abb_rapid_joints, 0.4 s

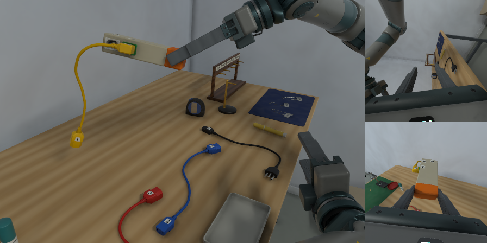R joints 125 65 -99 120 -107 57 60, 667 -292 331, 83 26 -50, 19 -96 -18, 71. L joints 92 1 -111 130 -25 -56 -144, 370 -302 158, 21 -98 1, -26 -6 -96, 60. Torso joints 547. Camera 474 272 478, 26 -85 -45, -95 -31 4
T_ROB_R: MoveAbsJ [125.1,64.8,-99.0,120.3,-106.8,56.8,59.8], vmax, fine, tool0;
T_ROB_R: g_MoveTo 70.7;
T_ROB_L: MoveAbsJ [91.9,0.6,-111.0,130.4,-25.5,-55.6,-143.6], vmax, fine, tool0;
T_ROB_L: g_MoveTo 60.0;
Set_torso [546.5];

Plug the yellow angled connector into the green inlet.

T_ROB_R: MoveAbsJ [118.5,60.8,-103.2,121.1,-126.9,65.9,87.8], vmax, fine, tool0;
T_ROB_R: g_MoveTo 60.9;
T_ROB_L: MoveAbsJ [91.8,0.6,-111.1,130.4,-25.6,-55.6,-143.6], vmax, fine, tool0;
